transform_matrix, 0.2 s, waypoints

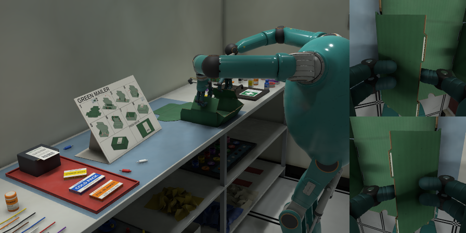R 524 -76 112, 6 32 -95, 2 -95 -32, 26, tips 0 -22 128, 12 21 127, -12 22 127. L 524 98 113, 6 -31 -95, -1 -95 31, 26, tips 0 22 128, 12 -21 127, -12 -22 127. Base. Camera -391 1674 709, 54 -77 -34, -82 -56 -4
right matrix: 0.998 0.021 0.060 0.524 0.001 -0.949 0.316 -0.076 0.063 -0.315 -0.947 0.112; gripper: 0.026; thumb: 0.000 -0.022 0.128; index: 0.012 0.021 0.127; middle: -0.012 0.022 0.127
left matrix: 0.998 -0.007 0.055 0.524 0.011 -0.951 -0.307 0.098 0.055 0.308 -0.950 0.113; gripper: 0.026; thumb: 0.000 0.022 0.128; index: 0.012 -0.021 0.127; middle: -0.012 -0.022 0.127
base: 0.000 0.000 0.000

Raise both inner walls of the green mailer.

right matrix: 0.985 0.047 0.168 0.524 -0.003 -0.959 0.284 -0.080 0.175 -0.280 -0.944 0.154; gripper: 0.044; thumb: 0.000 -0.030 0.130; index: 0.012 0.028 0.130; middle: -0.012 0.034 0.131
left matrix: 0.986 -0.041 0.162 0.524 0.005 -0.962 -0.274 0.103 0.167 0.271 -0.948 0.155; gripper: 0.044; thumb: 0.000 0.029 0.130; index: 0.012 -0.030 0.129; middle: -0.012 -0.034 0.131
